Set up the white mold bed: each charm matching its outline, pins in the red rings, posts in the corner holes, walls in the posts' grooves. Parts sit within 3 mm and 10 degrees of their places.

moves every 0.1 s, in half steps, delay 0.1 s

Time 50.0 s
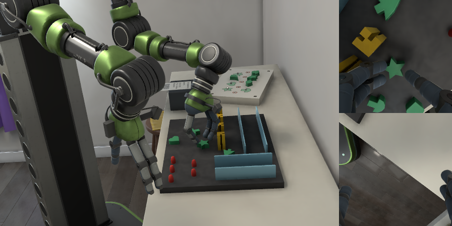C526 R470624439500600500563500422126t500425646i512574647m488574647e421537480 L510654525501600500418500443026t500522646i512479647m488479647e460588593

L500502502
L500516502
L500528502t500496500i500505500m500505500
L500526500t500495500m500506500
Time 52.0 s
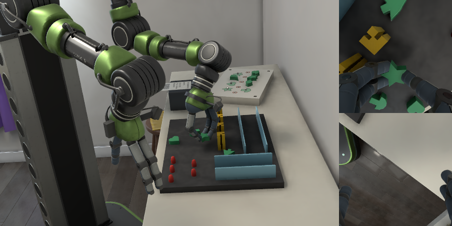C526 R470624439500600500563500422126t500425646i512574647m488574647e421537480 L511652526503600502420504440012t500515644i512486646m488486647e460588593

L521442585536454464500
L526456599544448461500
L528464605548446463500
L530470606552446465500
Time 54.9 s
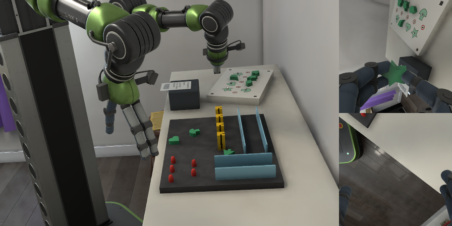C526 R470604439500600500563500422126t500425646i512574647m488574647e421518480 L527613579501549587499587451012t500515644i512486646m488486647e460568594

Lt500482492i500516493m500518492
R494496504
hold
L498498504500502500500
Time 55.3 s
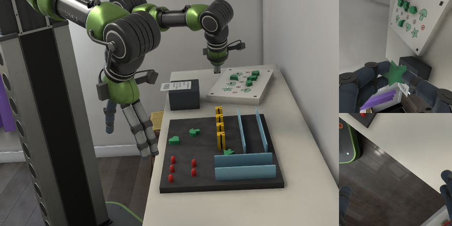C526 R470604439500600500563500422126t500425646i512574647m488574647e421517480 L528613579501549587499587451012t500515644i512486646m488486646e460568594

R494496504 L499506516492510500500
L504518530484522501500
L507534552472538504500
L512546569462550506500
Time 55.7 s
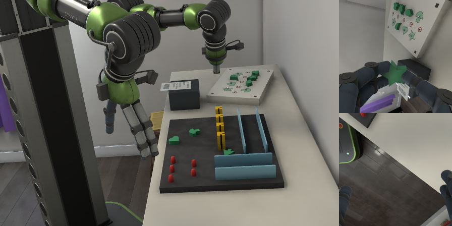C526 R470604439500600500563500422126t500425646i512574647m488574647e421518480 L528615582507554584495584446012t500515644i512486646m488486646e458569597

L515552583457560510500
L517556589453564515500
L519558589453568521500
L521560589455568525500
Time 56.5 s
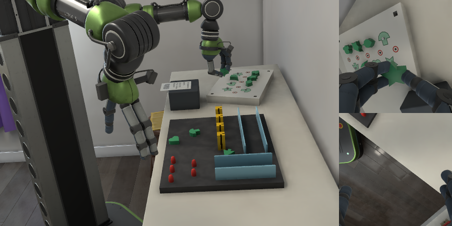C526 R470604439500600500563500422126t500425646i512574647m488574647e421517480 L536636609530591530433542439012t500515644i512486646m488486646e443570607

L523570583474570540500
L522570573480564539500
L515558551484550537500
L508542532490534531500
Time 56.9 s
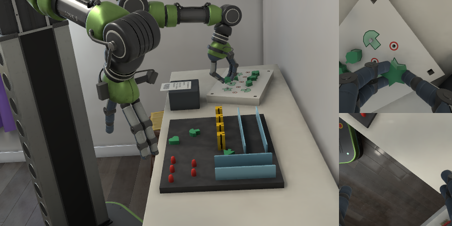C526 R470604439500600500563500422126t500425646i512574647m488574647e421517480 L540648622516599506407517467012t500515644i512486646m488486646e463568610

L501522514495520520500
hold
hold
hold
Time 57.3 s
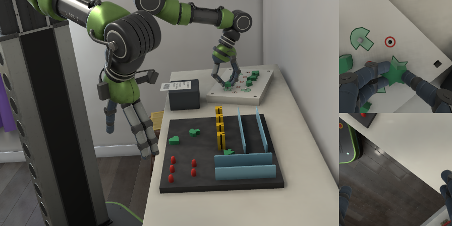C526 R470604439500600500563500422126t500425646i512574647m488574647e421517480 L541653625505600502403505477012t500515644i512486646m488486646e476565613

hold
L498500500
hold
hold
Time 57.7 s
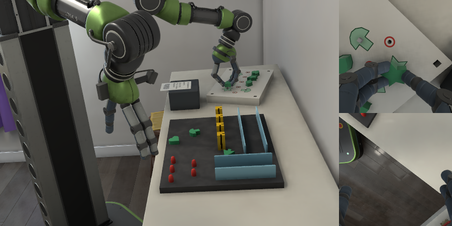C526 R470604439500600500563500422126t500425646i512574647m488574647e421517480 L541653625505600502403505478012t500515644i512486646m488486646e476564613

hold
L496498500
L496502500498500498500
L496504502
L496508502
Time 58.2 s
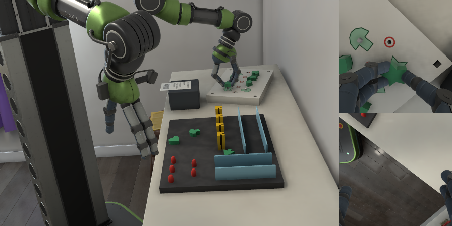C526 R470604439500600500563500422126t500425646i512574647m488574647e421517480 L541653625505600502403505478012t500515644i512486646m488486646e476565613

L496508500
L498510500
L498510500
L498510500
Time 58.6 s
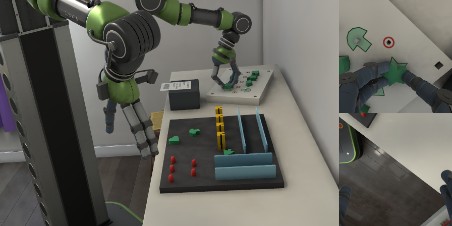C526 R470604439500600500563500422126t500425646i512574647m488574647e421517480 L541655625505600501403505478012t500515644i512486646m488486646e476564613

L498510500
Lt500483493
L498506500
hold
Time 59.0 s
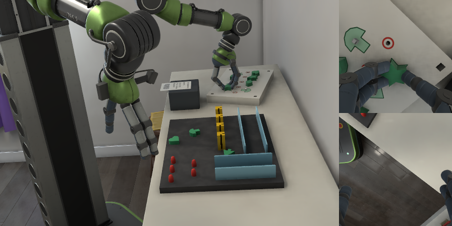C526 R470604439500600500563500422126t500425646i512574647m488574647e421517480 L541656625505600501403505478012t500515644i512486646m488486646e478564614

hold
hold
hold
hold
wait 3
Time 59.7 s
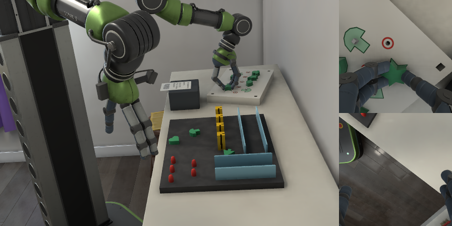C526 R470604439500600500563500422126t500425646i512574647m488574647e421517480 L541656625505600501403505478012t500515644i512486646m488486646e478564614

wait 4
L494502500t500489497i500511496m500513495
L494500500t500497499i500503499m500503499
Lt500501500i500499500m500499500
L496498500t500502500i500498500m500498500
L496496500t500504500i500497500m500497500
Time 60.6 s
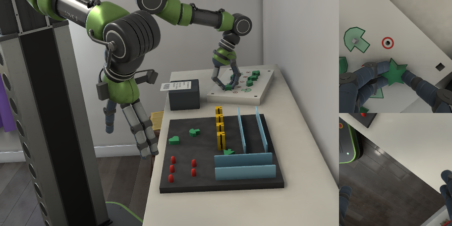C526 R470604439500600500563500422126t500425646i512574647m488574647e421517480 L541656625505600501403505478015t500516644i512484647m488484647e478564614

L496492500
L496476500502498494500
L494460496503496488500t500504501i500496500m500495500
L483444479503486476500t500506501i500494500m500493500
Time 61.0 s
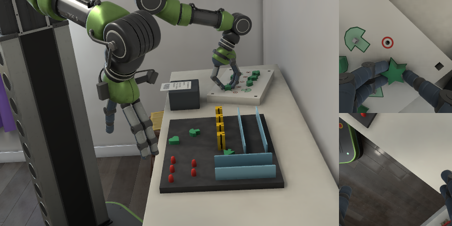C526 R470604439500600500563500422126t500425646i512574647m488574647e421517480 L541655625506600501403506477021t500519644i512481647m488482647e476564613

L467438456500474470500
L447442421495458476500
L434452390487450487500i500498500
L425464370484446499500t500501500
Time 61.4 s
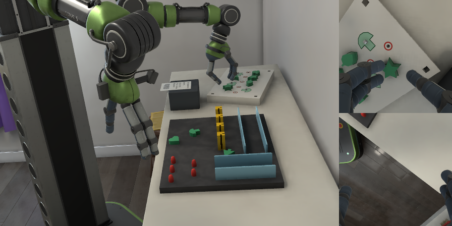C526 R470604439500600500563500422126t500425646i512574647m488574647e421517480 L537646619519598504408519465032t500525645i512476647m488475647e459569610

L422472362482446509500
L420476360485448517500
L420478358487452523500
L420480358493454524500
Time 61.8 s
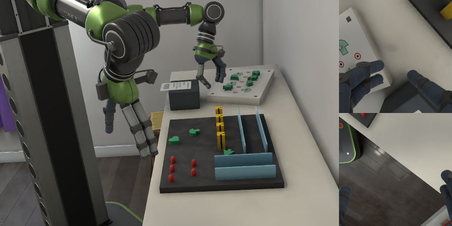C526 R470604439500600500563500422126t500425646i512574647m488574647e421517480 L525640597517599502423514437034t500526645i512475647m488475647e443570607

L418480356495456522500
L416480356497458518500
L416480356497458510500
L416480358496458506500
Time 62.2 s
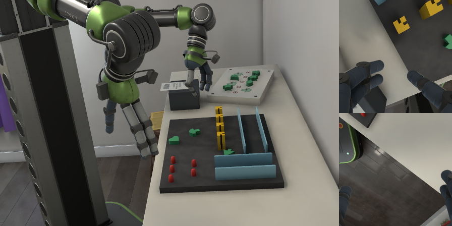C526 R470604439500600500563500422126t500425646i512574647m488574647e421517480 L511637573504600502441504419034t500526645i512475647m488475647e437570609

L418480358494458502500
L420482366494458502500
L429482378494460502500
L442486401494466500500
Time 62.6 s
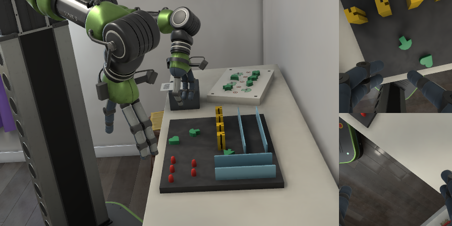C526 R470604439500600500563500422126t500425646i512574647m488574647e421517480 L498634550501600502462503408034t500526645i512475647m488475647e434569615

L456490428494474500500
L474494457496484500500
hold
hold
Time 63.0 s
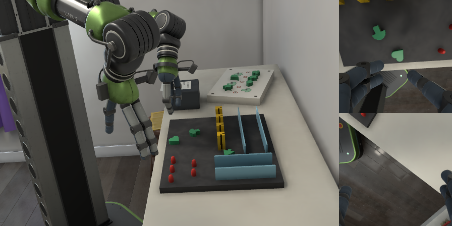C526 R470604439500600500563500422126t500425646i512574647m488574647e421517480 L490632536500600501478501403034t500526645i512475647m488475647e435569617

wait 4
L498500502
hold
hold
R496500504e502500498 L498504502
R496514504e502512498 L498516502e502516498
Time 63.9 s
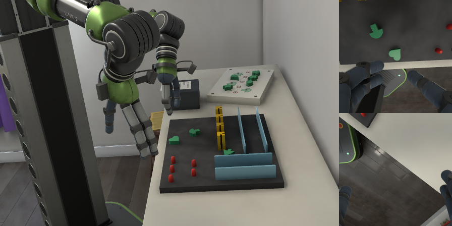C526 R470604439500600500563500422126t500425646i512574647m488574647e421517480 L489632535500600500479500402034t500526645i512475647m488475647e435569617

R494530504e502530498 L498534502e502534498
R494548502e506530496 L498550502e504546496
R496562502e506534494 L500562500e504554496
R496562502e506540496 L500564500e504556496
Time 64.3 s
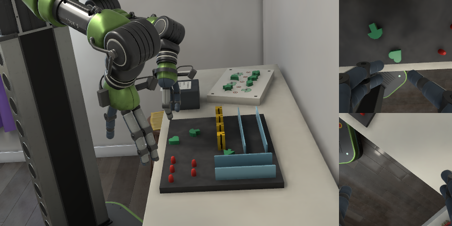C526 R469609439500600500563500422126t500425646i512574647m488574647e421521480 L489637535500600500479500402034t500526645i512475647m488475647e435573617

R496560504e502552498 L500560500e504558496
R496554502e500556500 L498556500e502558498
R496546502e498564502 L498548502e502558498
R496532502e494562504 L498534502e502546498
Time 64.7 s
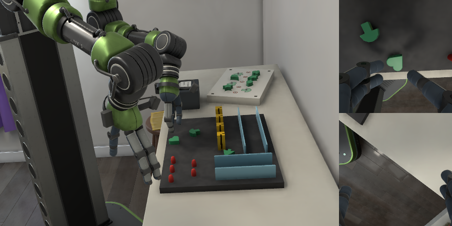C526 R469620439500600500563500422126t500425646i512574647m488574647e422529479 L489648535500600500479500402034t500526645i512475647m488475647e436583617

hold
hold
hold
hold
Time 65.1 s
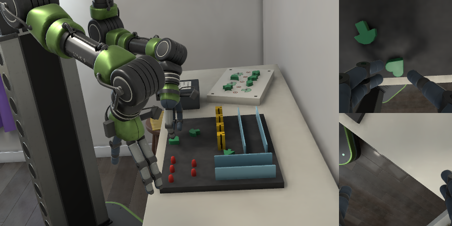C526 R470624439500600500563500422126t500425646i512574647m488574647e421537480 L489652535500600500479500402034t500526645i512475647m488475647e435589617

L496500500500498500500
L496502500
L496514502
L498526502
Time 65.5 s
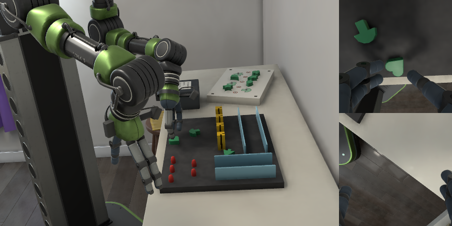C526 R470624439500600500563500422126t500425646i512574647m488574647e421537480 L489652535500600500480500402034t500526645i512475647m488475647e435589617

R496496504 L498534502
L498534500t500497501i500504500m500505500
L498526500t500496501i500505500m500506500
Lt500495500i500505500m500506500
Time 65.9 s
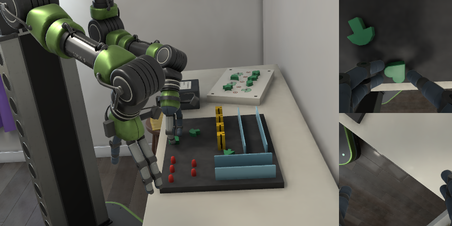C526 R470624439500600500563500422126t500425646i512574647m488574647e421537480 L489657535500600500480500402033t500525645i512475647m488475647e436589617

Lt500494500i500505500m500506500
Lt500499500i500505500
Lt500495498i500503499m500504498
Lt500487495i500509497m500510496
Lt500479491i500514494m500515494
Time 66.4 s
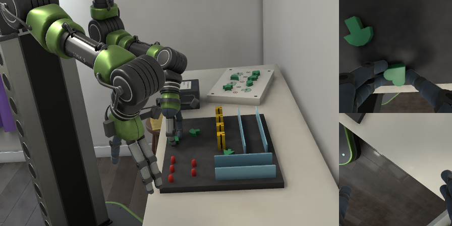C526 R470624439500600500563500422126t500425646i512574647m488574647e421537480 L489659535500600500480500402024t500522646i512480647m488481647e436589617

Lt500478491i500516494m500516494
Lm500517493
L498500502t500480492
Lm500518493
hold
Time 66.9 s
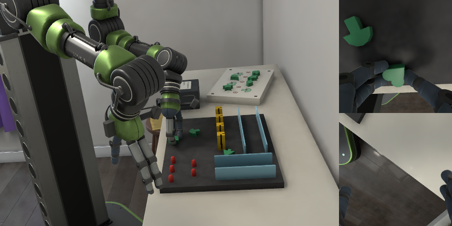C526 R470624439500600500563500422126t500425646i512574647m488574647e421537480 L489659535500600500480500402020t500519645i512481646m488482646e436589617

L500488502
L500468502500502500500
L507444512500516500500
L520428533500540500500
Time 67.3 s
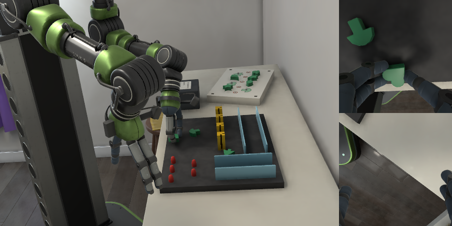C526 R470624439500600500563500422126t500425646i512574647m488574647e421537480 L489656535500600500479500402020t500519645i512481646m488482646e436589617

L535426558498562496500
L553440579493574488500
L561456589489576477500
L563472591484572465500
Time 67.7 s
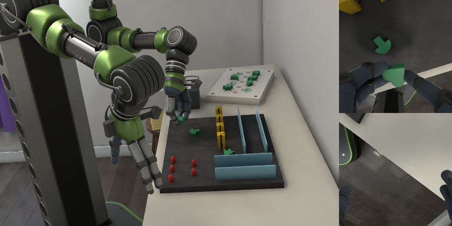C526 R470624439500600500563500422126t500425646i512574647m488574647e421537480 L496645545504600497447499415020t500519645i512481646m488482646e435589615

L561482591485568455500
L563488593491566450500
L565490594503566448500
L568492598515566449500
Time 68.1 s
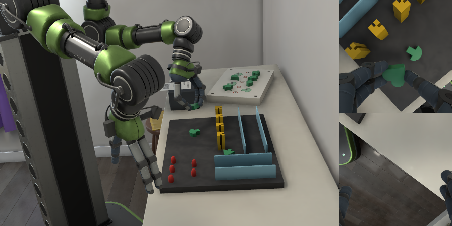C526 R470624439500600500563500422126t500425646i512574647m488574647e421537480 L506642558522596484422508438020t500519645i512481646m488482646e429589614

L568492604527566454500
L568492610538564460500
L567490614544564467500
L563490617551564475500
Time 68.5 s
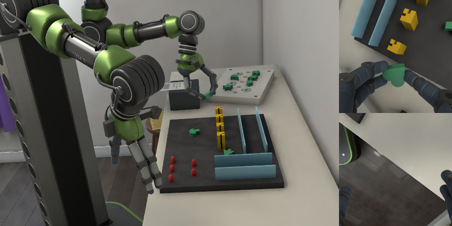C526 R470624439500600500563500422126t500425646i512574647m488574647e421537480 L520640577543589483410539478020t500519645i512481646m488482646e428589612

L557488619555564481500
L553488621557564487500
L547488622556564493500
L543488620556564499500
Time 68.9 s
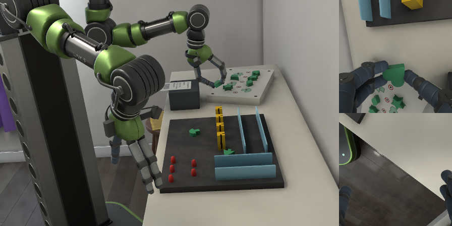C526 R470624439500600500563500422126t500425646i512574647m488574647e421537480 L529639594548587491415549519020t500519645i512481646m488482646e432589609

L539490618552566507500
L537490616549568515500
L538492612542568526500
L538496606534566536500
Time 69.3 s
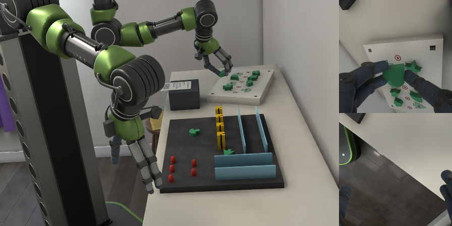C526 R470624439500600500563500422126t500425646i512574647m488574647e421537480 L537637616543591499433532566020t500519645i512481646m488482646e438590607

L540504598523564547500
L539512590511560555500
L534532576503556554500
L527558559500554542500
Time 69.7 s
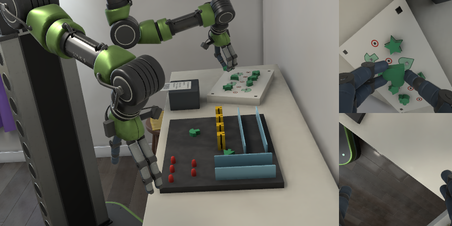C526 R470624439500600500563500422126t500425646i512574647m488574647e421537480 L543639632516599498457509590020t500519645i512481646m488482646e453590608

L516574539499542526500t500481492i500516493
L507572522499526512500
L498552508
L498528502
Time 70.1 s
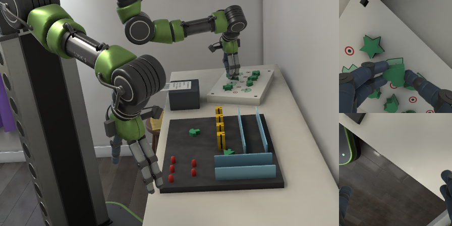C526 R470624439500600500563500422126t500425646i512574647m488574647e421537480 L546649638500600496476504597020t500519645i512482646m488482646e465588610

hold
hold
L498500500
hold
hold
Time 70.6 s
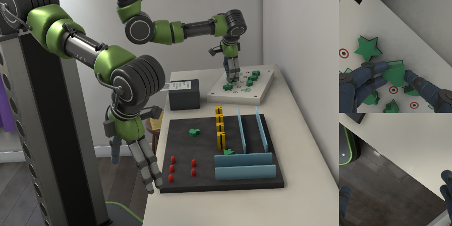C526 R470624439500600500563500422126t500425646i512574647m488574647e421537480 L546653638500600496478504597020t500519645i512482646m488482646e465588610

hold
L496496498
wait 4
L500498498502500498500
L502500496504502496500
